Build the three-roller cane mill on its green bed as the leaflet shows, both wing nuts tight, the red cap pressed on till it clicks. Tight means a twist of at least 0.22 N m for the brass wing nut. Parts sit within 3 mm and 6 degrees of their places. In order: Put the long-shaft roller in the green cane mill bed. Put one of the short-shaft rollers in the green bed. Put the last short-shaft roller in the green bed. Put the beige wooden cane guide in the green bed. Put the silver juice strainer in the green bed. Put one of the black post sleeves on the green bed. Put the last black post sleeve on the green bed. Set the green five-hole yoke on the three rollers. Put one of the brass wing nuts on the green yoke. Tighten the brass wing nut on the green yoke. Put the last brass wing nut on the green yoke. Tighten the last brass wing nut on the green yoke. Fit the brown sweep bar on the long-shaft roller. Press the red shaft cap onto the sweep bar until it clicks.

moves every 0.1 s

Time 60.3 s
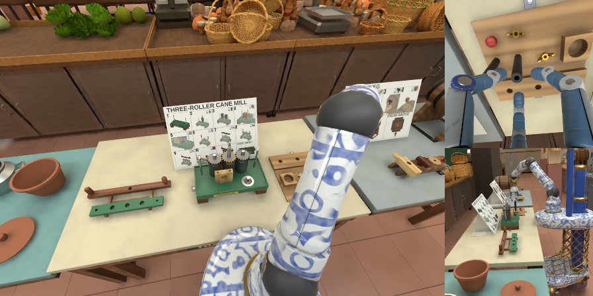C548 R611649367500600500414500550042t500471647i525514647m475515647e560552313 E495548

R502504502500500500500
hold
hold
R500507500t500503500i497498500m502499500
R500514501t500505500i495497500m504497500
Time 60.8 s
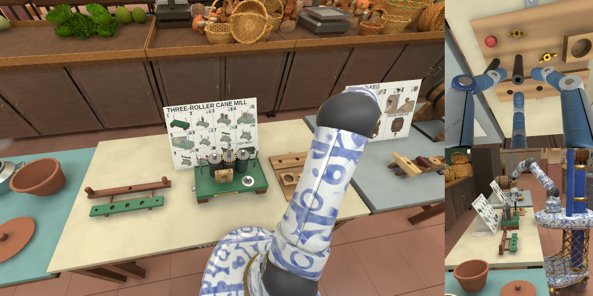C548 R612652368500600500414500551039t500473647i524513647m476514647e561553314 E495548

R500519501t500505500i495497500
R500519501t500505500i495497500m504497500
R501519500t500505500i495497500m505498500
R501516500t500505500i495497500m505498500
R500509500t500505500i495497500m505498500
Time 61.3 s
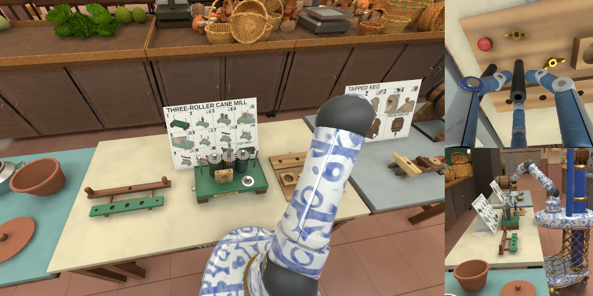C548 R612661368500600500414500551024t500480647i517509647m482511647e563556317 E495548

R499503500t500505500i495497500m505497500
Rt500505500i495497500m505497500
Rt500499500i499500499m505497500
Rm505497500
Rt500505498i493496497m504498498
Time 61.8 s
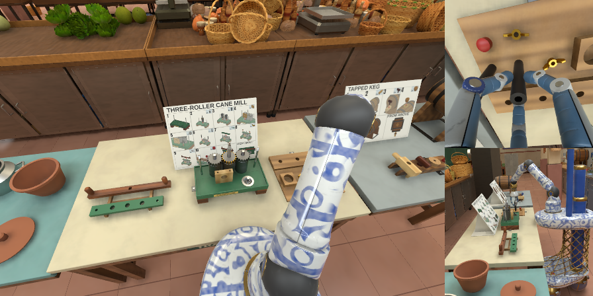C548 R612661368500600500414500551017t500482647i515508647m488507648e563557318 E495548

Rt500510496i489494495m506497495
Ri489494495
Rt500508497i490493495m507496496
hold
Ri491492495
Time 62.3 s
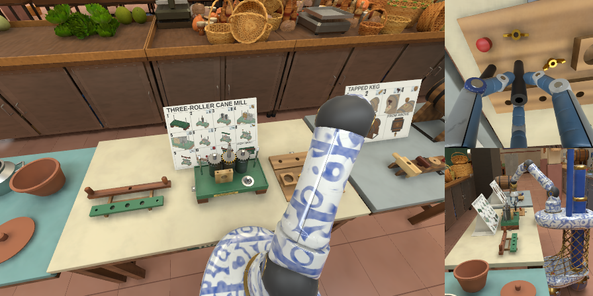C548 R612661368500600500414500551014t500484647i513508647m487507646e563557318 E495548

hold
R500498500
R500491500
R500482500
R500476500
R498474500i491492495m508497496
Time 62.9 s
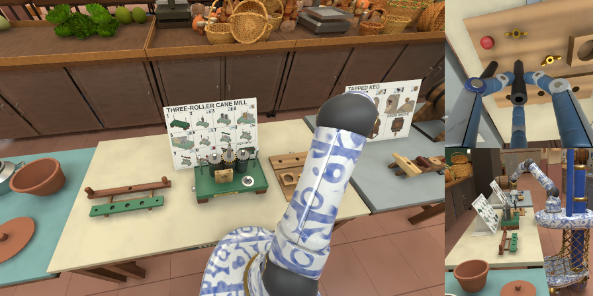C548 R612657368500600500414500551014t500484647i513508647m487507646e561554315 E495548

R490471500503497498500t500509496i490491494m509497495
R479467500508494495500t500510496i489490494m510496495
R465466500511490493500t500510495i488490493m510495495
R455468500513488492500
R451470501513487492500
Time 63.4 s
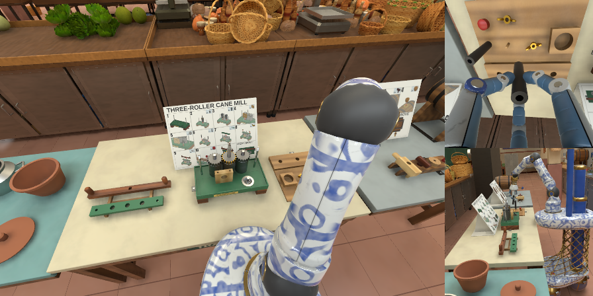C548 R598639368509598516408502539014t500485647i514508647m488507646e550541299 E495548

R450471501511486494500
R450472502505486497500
R451472503500486499500
R451472504498485500500
R451471504497485501500
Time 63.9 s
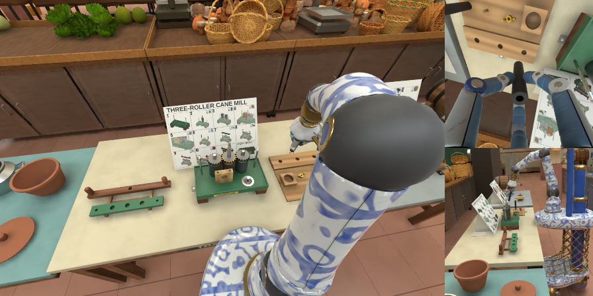C548 R572624370510596528401506514014t500485647i514508647m488507646e542534280 E495548

R451471504492486503500
R451471505486486503500
R451473506484487503500
R452475505484488503500
R461486504487491502500
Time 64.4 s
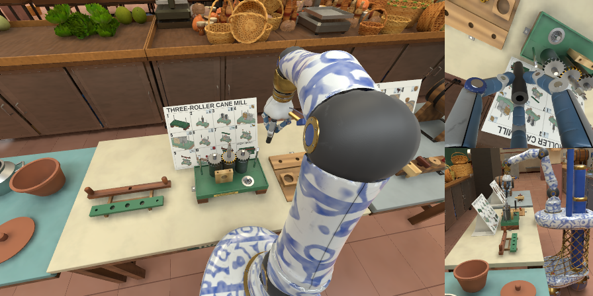C548 R548610371502599511400503491014t500485647i514508647m488507646e539535285 E495548

R472498503491494502500
R486506502495497501500
R496508500
R500505500
R500501500500500501500i488489493m509496496
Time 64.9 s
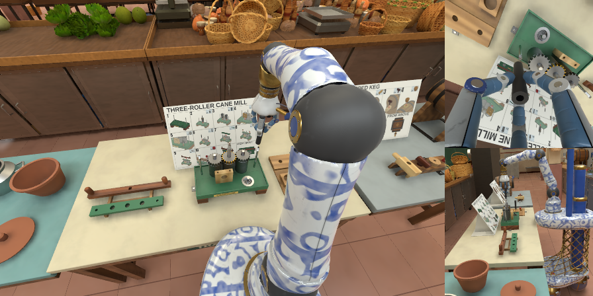C548 R538611371500600500401500483014t500485647i514508647m488507646e537537290 E495548

hold
hold
R501503497497500500500
R502506495495500499500
R502508496496500499500
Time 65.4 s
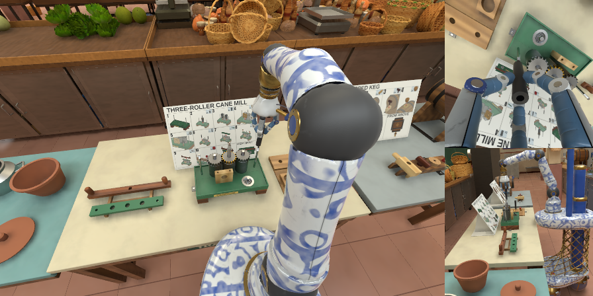C548 R538612370499600497401499483014t500485647i514507648m488507646e537537292 E495548

R501508498497500500500
R500508499
R500507500
R500504500
hold
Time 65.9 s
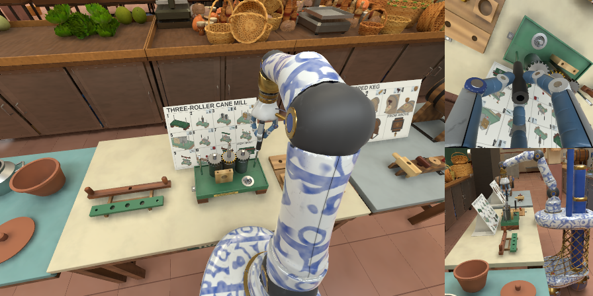C548 R538616370500600494401499483014t500485647i514507648m488507646e537538294 E495548

hold
Rt501510496i487490492m508496496
R500500500
R500506500
R500512500
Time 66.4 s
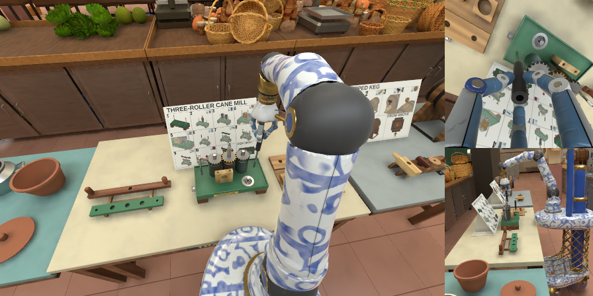C548 R538617370500600494401499483014t500485647i514507648m488507646e537538294 E495548

R500516500
R500516500e496502505
R500516500
R499515499
R500515500500500500500
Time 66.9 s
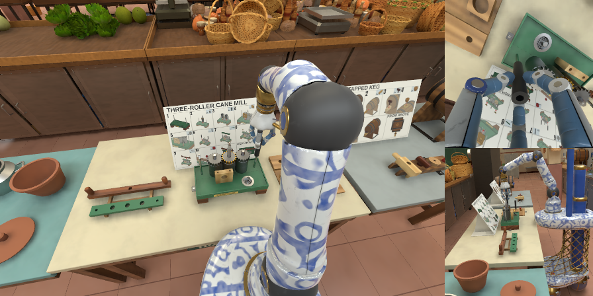C548 R538627370500600493401499483014t500484647i514507647m488507646e536539296 E495548

R500516500
R499516500
R499515499
R500515499t501510495m507496496
R500516500
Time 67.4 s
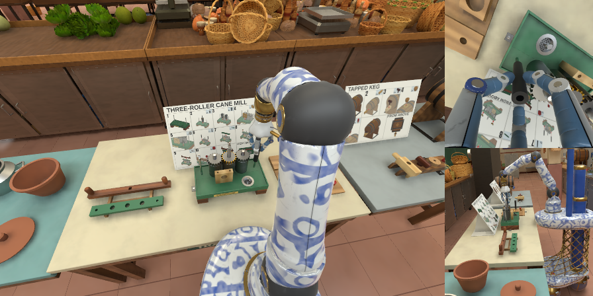C548 R538636370500600493401499484014t500484647i514507647m488507646e535540299 E495548

R500516500
R500515500
R500515500
R500516499
R500515500
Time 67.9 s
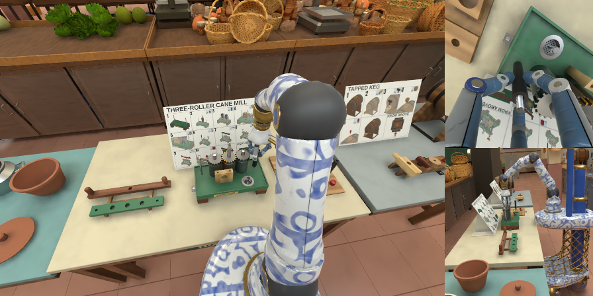C548 R538644370500600493401499484014t500484647i514507647m488507646e535542303 E495548

R500513500
R499508499
hold
R500500500
hold
Rt501508497i490492495m505498498
Rt500503499i497497498m502499499
Rt500499500i501500500m499500500
Rt500499500i501501500m499501500
Rt500498500i501501500m498501500
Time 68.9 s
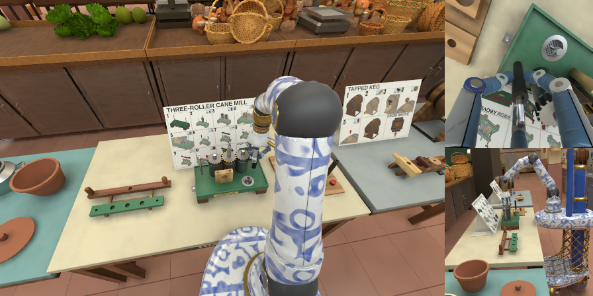C548 R538648370500600493401499484017t500483647i515508648m487507646e535543304 E495548

Rt500498500i502501500m498501500
Rt500494499i506503499m495503500
Rt500491499i508505499m492505500
R500500500t500493499
Rt500497500
Ri501501500
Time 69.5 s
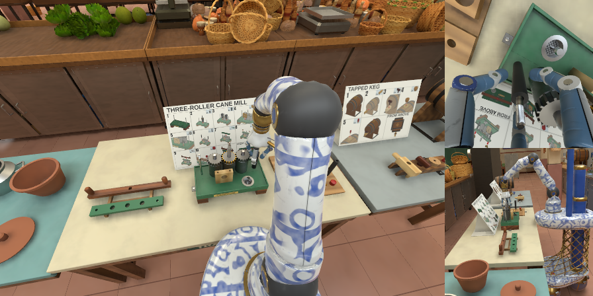C548 R538648370500600493401499484036t500473646i523513647m478513646e535543304 E495548

Rm499501500
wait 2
R500487500t500497500i502501500m497501500
R500472500
R500458500500501500500t500498500m498501500
R504453500502504500500
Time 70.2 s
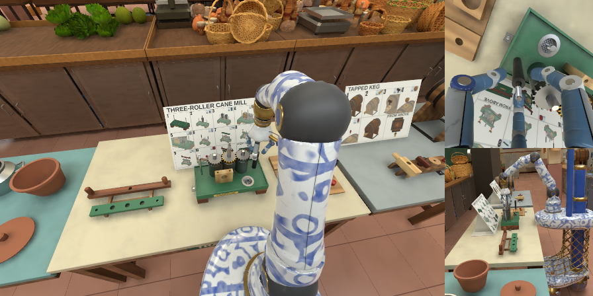C548 R538640370500600494401499484041t500471646i525514647m475514646e536541300 E495548

R521466499507514499500
R539484498512524499500
R545499497515529500500
R544506497517530500500
R542508497516531500500
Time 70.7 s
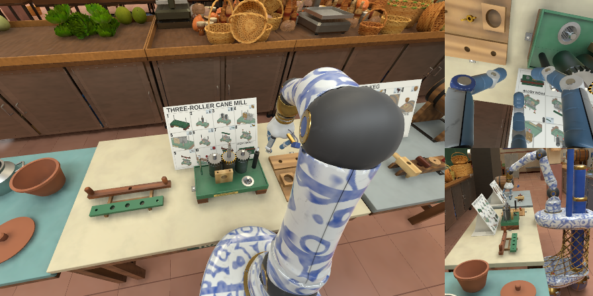C548 R556630370502599515403498525042t500471646i525514647m475514646e540535287 E495548

R542509498514531501500
R542509499510532503500
R542509499506533504500
R542510499504534505500
R542510499504534506500
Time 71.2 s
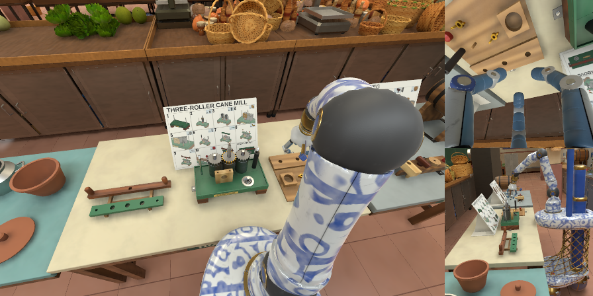C548 R579635370510596527435486575042t500471646i525514647m475514646e543536287 E495548

R542509500504534506500
R542508500503533506500
R542509499501533507500e506512527
R543509499498533508500e508516533
R544509501494532509500
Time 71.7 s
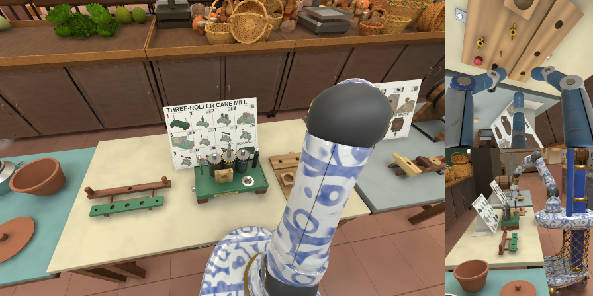C548 R599639369512596523487478597042t500471646i525514647m475514646e547541300 E495548

R545509501492531509500
R546512501491531509500
R544514500491529509500
R534518500493522507500
R520519500496514504500
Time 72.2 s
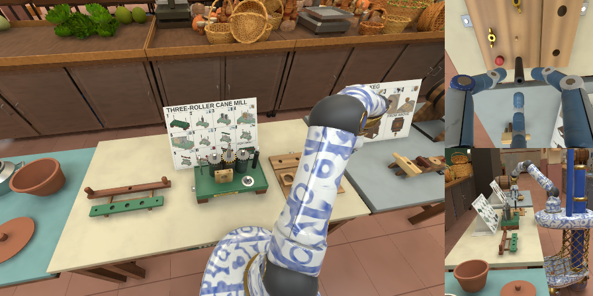C548 R623647369501600501545498589042t500471646i525514647m475514646e561559320 E495548

R508512500498507501500
R502504500500502500500
R500500500
hold
R500501500t500503500i497498500m502499500
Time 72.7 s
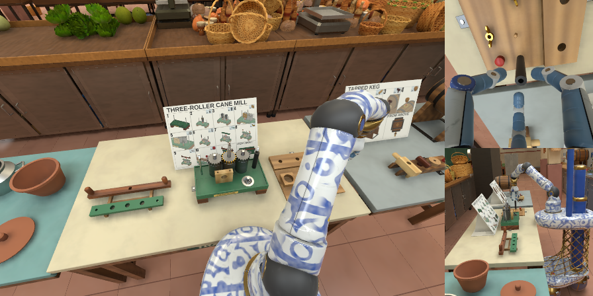C548 R626650369500600500551500586042t500471646i525514647m475514646e564562322 E495548

R502506502t500505500i495497500m504498500
R503513503
R503518503t500505500i495497500m504498500
R502519502t500505500i495497500m504498500
R501518501t500505500i495497500m504498500
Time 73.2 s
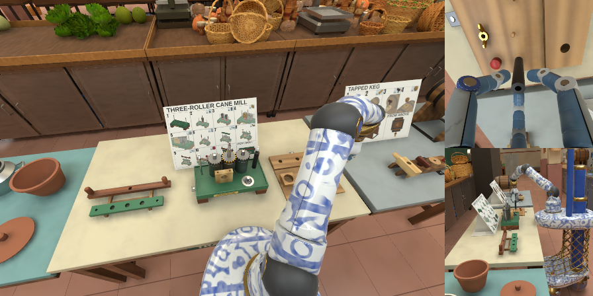C548 R627657370500600500551500586028t500478646i519511647m480512646e566565325 E495548

R500516500t500505500i495497500m504498500
R500510500t500505500i495497500m504498500
R500503500t500505500i495497500m504498500
Rt500505500i495497499m504497500
Rt500499500i499499499m502499500
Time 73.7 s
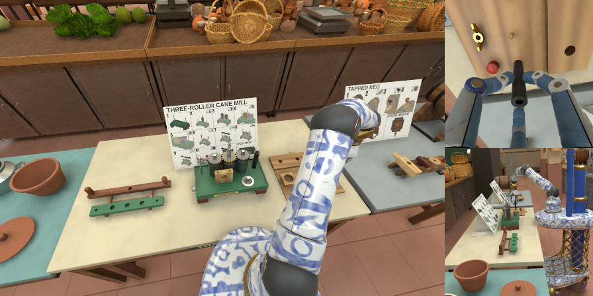C548 R627661371500600500551500586017t500484647i513507648m484509647e566567326 E495548

Rt500503498i494497497m504498498
Rt500507496i490495494m508495495
Rt500509496i489494494m509495495
Rt500507497i492495495m507496496
Ri492496496
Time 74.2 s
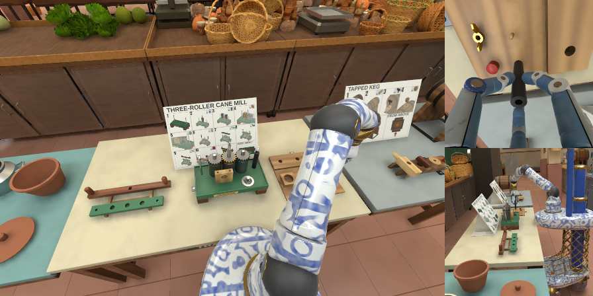C548 R627662371500600500551500586015t500485646i512507646m485508646e566567326 E495548

hold
hold
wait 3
R501498500
hold
R500499499
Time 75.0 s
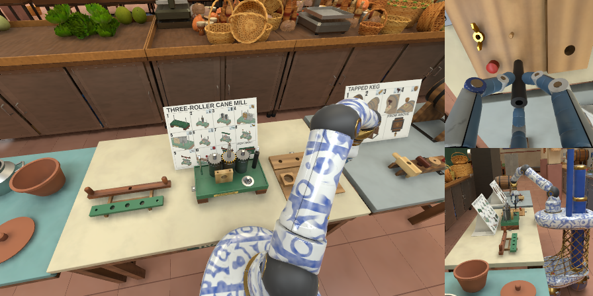C548 R627661371500600500551500586015t500485646i512507646m485509646e566567326 E495548

hold
R500498500
R500491500
R500482500
R500478500
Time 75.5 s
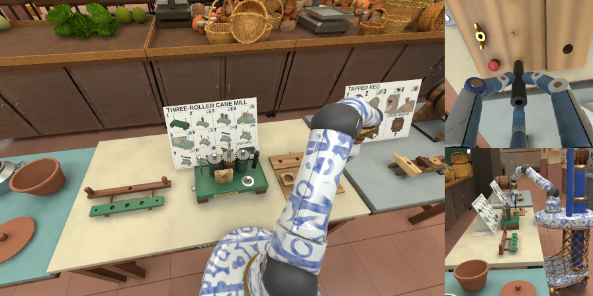C548 R627658370500600500551500586015t500485646i512507646m485509646e566565325 E495548

R499477500501499500500
R492474501503497498500t500507497i491494496m509495496
R481472501505495495500t500508496i490494495m510494495
R466473503509493493500i489493494
R455477505513491491500t500509496
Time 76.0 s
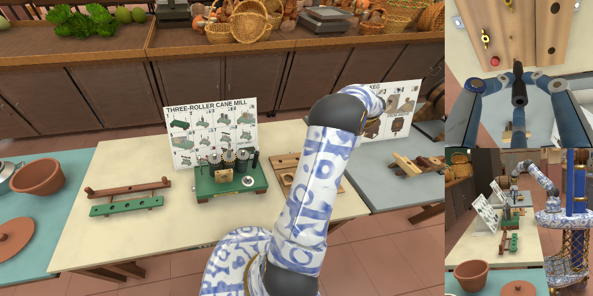C548 R619645371506599509544489589014t500485646i512506647m486509646e557554316 E495548

R450480505513490491500
R448482505512489493500i489494494
R449483506508489496500
R449483507503488499500
R449483507500488500500
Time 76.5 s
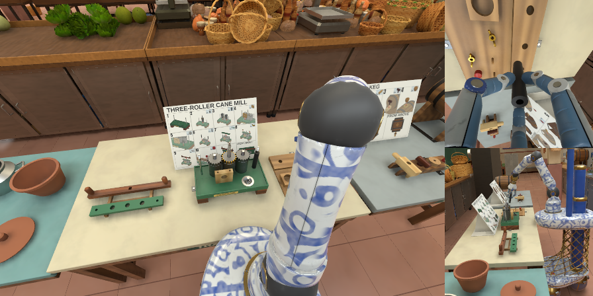C548 R592635375513595529524469592014t500485646i512506647m486509646e542539297 E495548

R449483506499488500500
R449482504499487501500
R450482504499487501500
R450483502499487500500
R449483500499487500500
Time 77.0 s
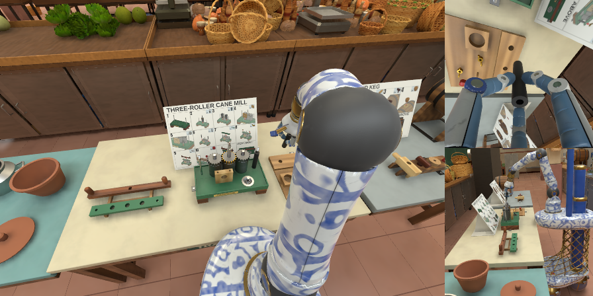C548 R568626377508595530504470595014t500485646i512506647m486509646e538535286 E495548

R449483498499486500500
R450482497499486501500
R450482496499487501500
R450482494499487500500
R449483493499486500500
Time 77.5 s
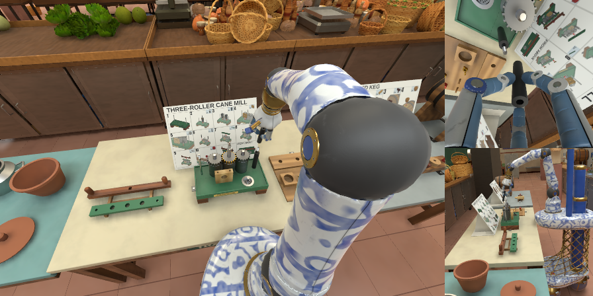C548 R540617375501596529480471594014t500485646i512506647m486509646e536533278 E495548

R450483492500486501500
R451483490500487501500
R451482488499488501500
R450482488498488500500
R450483488496488500500
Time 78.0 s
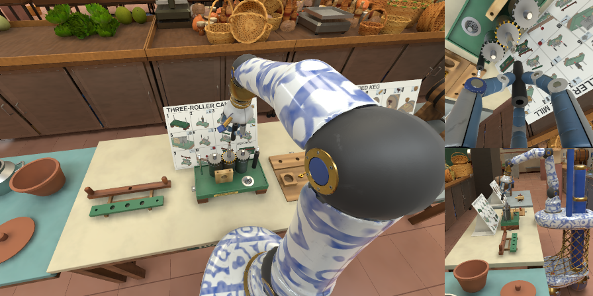C548 R511607369494596527456473586014t500485646i512506647m486509646e535533274 E495548

R450484488491489499500i488495494m509493495
R450485489487489497500
R450493490486490495500e469509528
R453502490487491495500e467512527
R467512492490493496500
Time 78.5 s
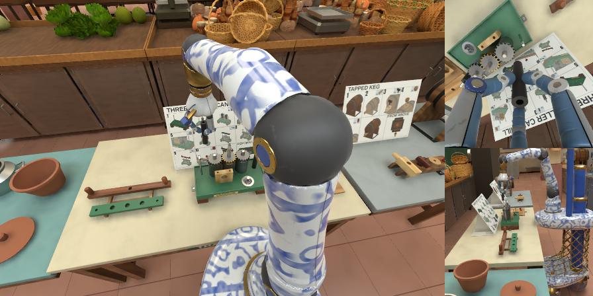C548 R487602362496600508441491580014t500485646i512507647m485508646e523537285 E495548

R484518496494495497500
R495516499
R499511500
hold
R501501500
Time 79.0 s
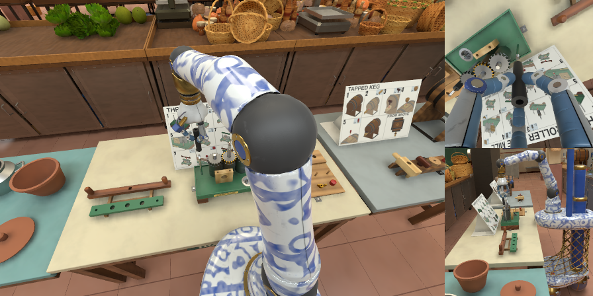C548 R480609360499600500436499577014t500485646i512507647m485508646e519538288 E495548

hold
hold
R500504496500500501500
R500509493500500502500
R500510494501500502500
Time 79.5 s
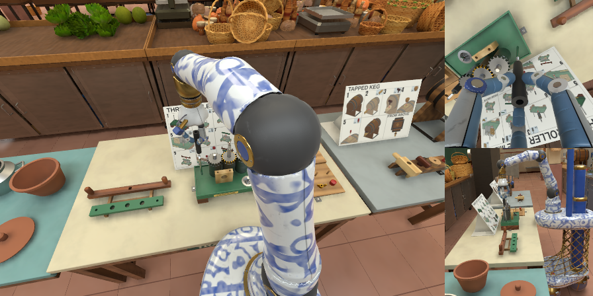C548 R480612359498600500436498577014t500485646i512507647m485508646e520538287 E495548

R501509497
R501508499
R500507500
R500504500
R500501500
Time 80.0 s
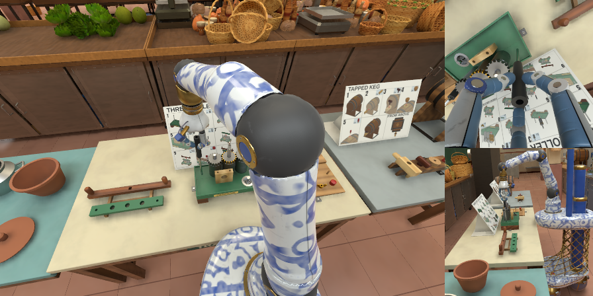C548 R480616358497600501436497577014t500485646i512507647m485508646e520538287 E495548

hold
hold
R500506500
R500513500500500501500
R500516499
R500516499t500508497i489493494m511494495
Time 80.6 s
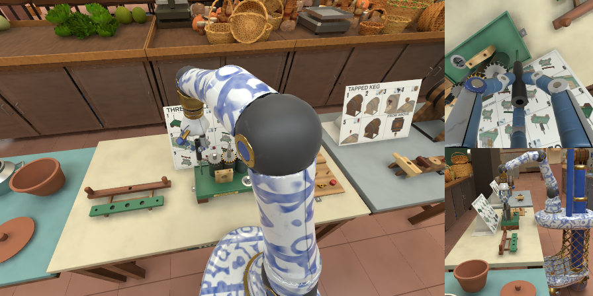C548 R480621358496600501436497577014t500485646i512507647m485508646e520538288 E495548

R500516499501500500500
R500515500
R500515500
R500516500
R500516500
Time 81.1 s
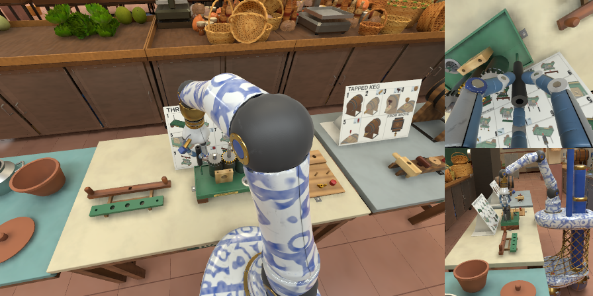C548 R480630358496600502436496577014t500485647i512506647m486509646e518539289 E495548

R500515500
R500515499
R500516499
R500516500
R500516500t500508496i488495494m510493494
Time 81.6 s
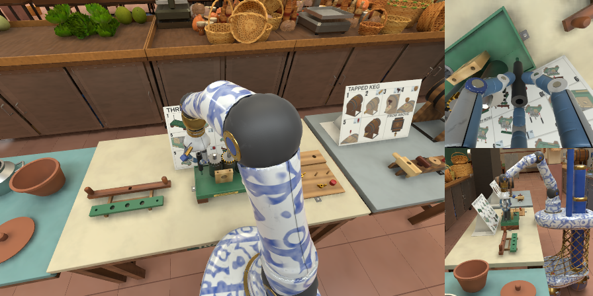C548 R480639358496600502436496577014t500485647i512506647m486509646e516541292 E495548

R500515499
R499515499
R499516499
R500514500
R500508500
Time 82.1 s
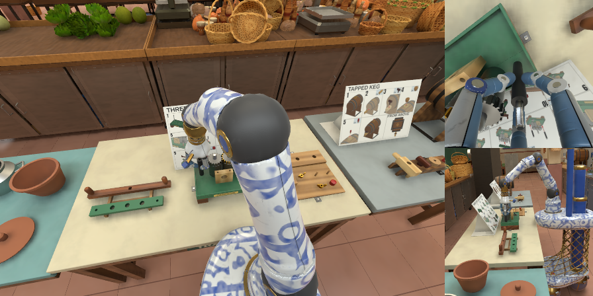C548 R480647358496600502436496577014t500486646i512506647m485509646e514542295 E495548

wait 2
Rt500504498i495497497m505496497
Rt500499500i499500500m501500500
Ri501501500m499500500
Rt500499500i501501500m499501500
Rt500498500i502501500m498501500
Rt500497500i503501500m498501500
Rt500491500i509505500m493504500
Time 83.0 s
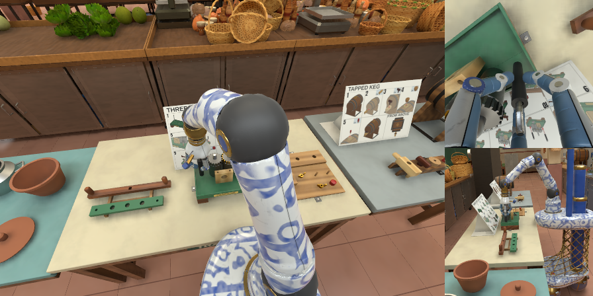C548 R480648358496600502436496577020t500482646i514508647m482510646e514543295 E495548

Rt500491500i509506500m493504500
Rm496502500
hold
hold
hold
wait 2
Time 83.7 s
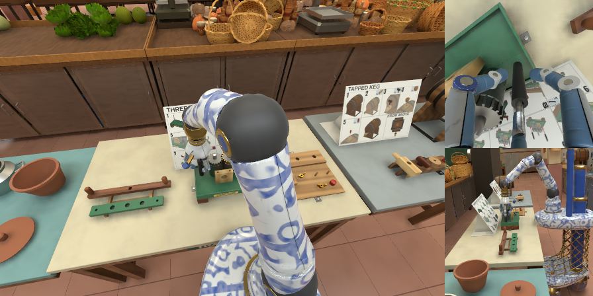C548 R480648358496600502436496577037t500474646i523513647m477513646e514543295 E495548

R500487500t500494500i505503500m495503500
R500473500t500489500i510505500m490506500
R500459500t500484500i514508500m486508500
R496454499501501501500t500483500i515509500m485509500
R480469492504504503500t500483500i516509499m485509500
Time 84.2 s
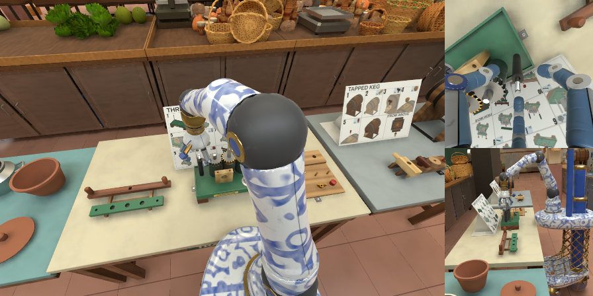C548 R479633358496600503437495577068t500457647i536521647m464521647e518539290 E495548

R462491485507506506500
R452509483509508509500
R452517483510509511500
R452520482507509512500i501501500
R452520481504509511500
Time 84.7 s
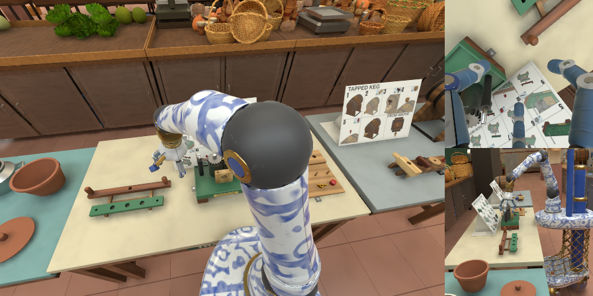C548 R456636350482597518451475583092t500446647i547527646m454527647e515538284 E495548

R452521483500510509500e475508499
R452521483498510507500
R451521483496510505500
R451521484494510502500
R450521484491510497500
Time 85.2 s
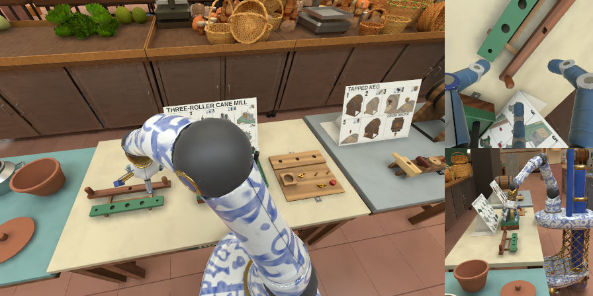C548 R430647341477596517470476592092t500446647i547527646m454527647e499545285 E495548

R449521485489509492500
R450522486489508488500
R454524486490508487500
R468524489493506490500
R482522494497503495500
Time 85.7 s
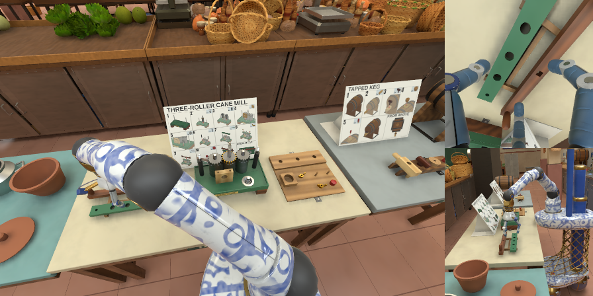C548 R408659332498600501482499598092t500446647i547527646m454527647e475570291 E495548

R493513498499502498500
hold
R500500500500500501500
hold
hold
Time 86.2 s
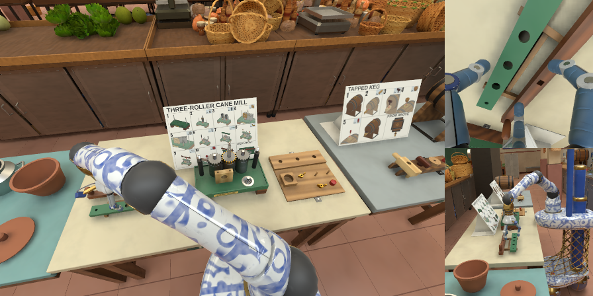C548 R405662332500600500483500599092t500446647i547527646m454527647e472574291 E495548

hold
hold
R502507500t500505500i495497500m504497500
R503514500
R502518500t500505500m504497500
R501519500t500505500i495497500m504498500
